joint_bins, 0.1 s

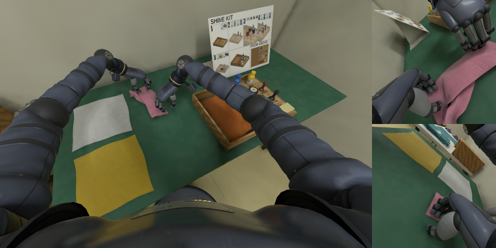R joints 65 6 -65 60 91 -79 -67, 542 64 15, 0 0 -100, -38 92 0, 24, tips 15 27 124, 21 66 125, 4 66 125, -12 67 121, -28 69 109. L joints 70 29 -66 47 100 -66 -61, 682 202 16, 0 -1 -100, -37 93 -1, 25, tips 15 -27 124, 21 -67 125, 4 -66 125, -13 -67 122, -27 -68 109. Torso joints 627. Base. Head -3 57. Camera 119 -4 525, 54 -3 -84, -5 -100 0

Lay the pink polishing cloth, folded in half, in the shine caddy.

128 128 128 128 128 128 128 66 128 128 128 128 128 128 128 128 128 128 128 128 128 128 128 128 127 128 126 128 128 128 65 128 128 128 128 128 128 128 128 128 128 128 128 128 128 128 128 128 128 128 128 128
